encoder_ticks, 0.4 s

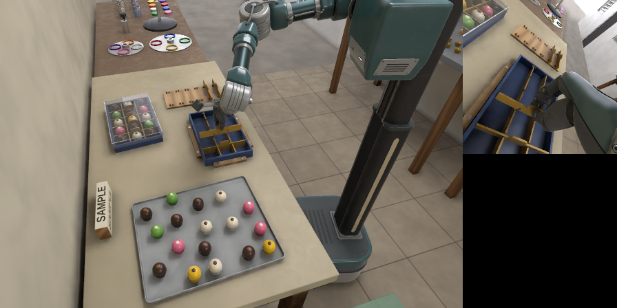R joints 81 -2 -105 76 -112 113 -25, 513 48 923, 2 -9 -100, 23 -97 9, 0, tips 15 39 124, 24 51 125, 6 53 125, -10 43 56, -22 42 50. Torso joints 755. Base. Camera 507 874 1559, -3 -73 -68, -100 3 0
2973,2026,854,2913,774,3332,1767,0,15,39,124,24,51,125,6,53,125,-10,43,56,-22,42,50,755,0,0,2048

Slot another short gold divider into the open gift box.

2927,2019,878,2875,726,3349,1766,0,17,52,119,22,45,122,6,47,122,-10,43,55,-21,41,51,756,0,0,2048
